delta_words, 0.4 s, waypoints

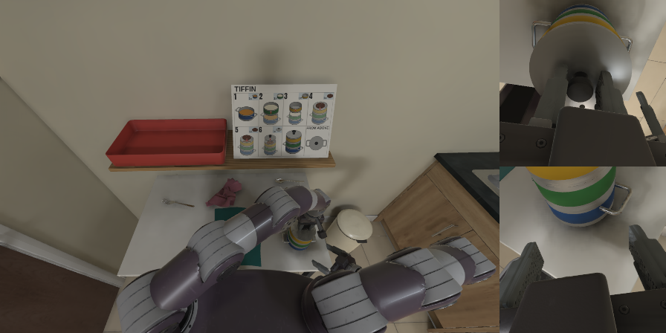R 317 866 256, -53 56 63, 77 1 64, 94. L 240 788 352, 0 100 1, 100 0 2, 33. Base. Head 0 48. Camera 944, 0 74 67, 100 0 0

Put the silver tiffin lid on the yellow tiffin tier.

R left 4 down 1 away 7 tipaway 0 L left 5 down 15 near 3 tipaway 0 close 1 B500500500
